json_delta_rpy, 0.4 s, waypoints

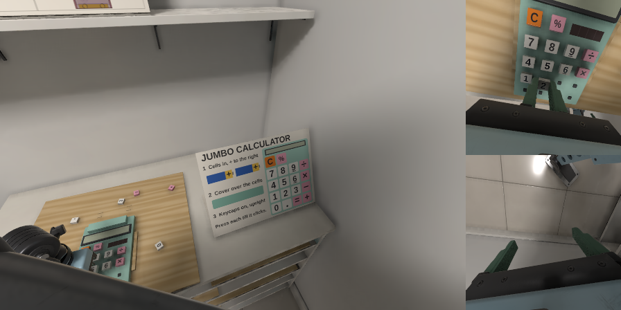R 40 -338 445, 1 0 -100, 62 79 0, 110. L 183 437 855, 1 0 -100, 48 -88 1, 21. Base. Head 12 41. Camera 113 17 1438, 74 16 -66, 21 -98 0

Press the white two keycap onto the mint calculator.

{"right": {"position": {"x": -0.2, "y": 0.4, "z": -0.1}}, "left": {"position": {"x": -0.2, "y": -0.5, "z": -2.9}, "rotation": {"roll": 0.1, "pitch": 0.0, "yaw": 0.9}, "grip": 0.00}, "base": {"forward": 0.0, "left": 0.1, "turn_left": 0.0}}
